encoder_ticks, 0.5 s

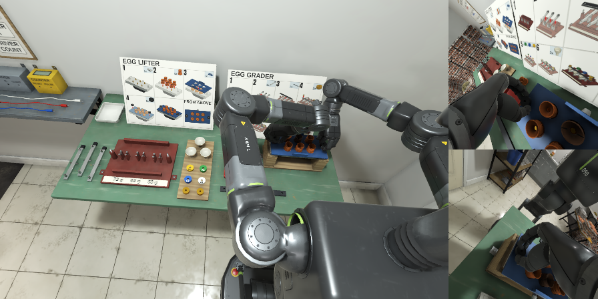R joints 90 11 -104 52 121 -107 -142, 477 -104 126, 0 2 -100, -100 -5 0, 19, tips 15 29 124, 24 63 125, 7 64 125, -10 43 56, -22 41 51. L joints 96 14 -109 93 72 -102 145, 478 96 127, 1 -1 -100, -39 -92 0, 19, tips 14 -30 124, 23 -63 125, 6 -64 125, -10 -43 56, -22 -41 51. Torso joints 358. Base. Camera -103 303 842, 58 0 -81, 6 -100 4
3069,2168,865,2635,3430,827,435,19,15,29,124,24,63,125,7,64,125,-10,43,56,-22,41,51,3135,2210,813,3104,2872,882,3702,19,14,-30,124,23,-63,125,6,-64,125,-10,-43,56,-22,-41,51,358,0,0,2048

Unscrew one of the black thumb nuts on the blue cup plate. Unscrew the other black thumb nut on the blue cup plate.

3087,2119,826,2666,3320,775,198,4,15,49,118,22,56,123,6,54,122,-10,42,56,-21,41,51,3124,2146,811,2941,3031,814,3894,4,18,-46,119,22,-56,123,6,-58,122,-10,-43,56,-21,-41,51,360,0,0,2048
